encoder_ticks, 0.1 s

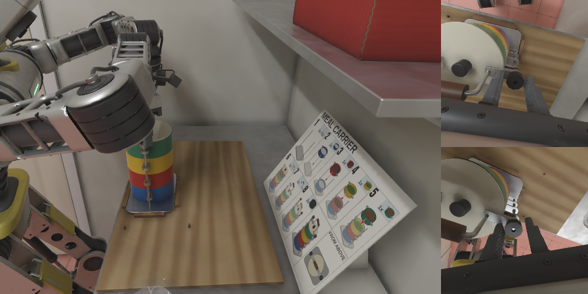R joints 113 41 -92 122 -68 92 62, 332 -121 242, 0 0 -100, 33 -94 0, 35. L joints 105 23 -86 104 106 -96 66, 378 37 244, 0 0 -100, 29 96 0, 34. Torso joints 388. Base. Camera 262 -791 599, 32 81 -50, 94 -35 4
3338,2516,999,3439,1271,3090,2750,35,3241,2305,1074,3231,3251,953,2799,34,388,0,0,2048

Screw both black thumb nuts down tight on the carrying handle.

3323,2515,1015,3440,1263,3101,2587,0,3261,2306,1051,3231,3265,970,2962,0,388,0,0,2048
